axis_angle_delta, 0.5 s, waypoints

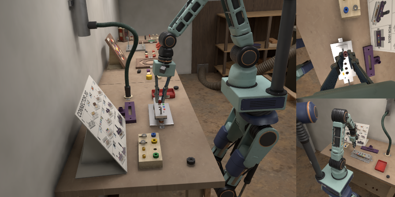R 446 69 1001, 15 2 -99, 98 10 15, 17. Base. Camera 515 1208 1503, -1 -92 -40, -100 3 -5

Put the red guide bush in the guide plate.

position: -0.7 -5.1 -4.7; rotation: 0.03 -0.29 0.96 5.3; gripper: 1.0
